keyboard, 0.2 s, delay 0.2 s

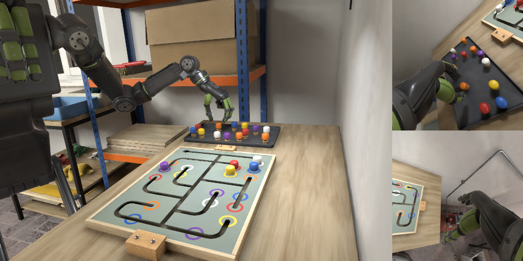R -235 17 369, 0 100 0, 63 0 -78, 96, tips 15 -12 123, 21 106 124, 4 106 125, -13 107 122, -28 104 102. L 60 270 970, 0 100 0, -91 0 41, 39, tips 15 -20 124, 23 -74 125, 6 -74 125, -10 -40 66, -22 -39 59. Base. Camera 329, -2 31 95, 100 8 0

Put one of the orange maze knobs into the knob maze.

L> f13 x27 thumb 0 -2 0 index 0 3 0 middle 0 2 0
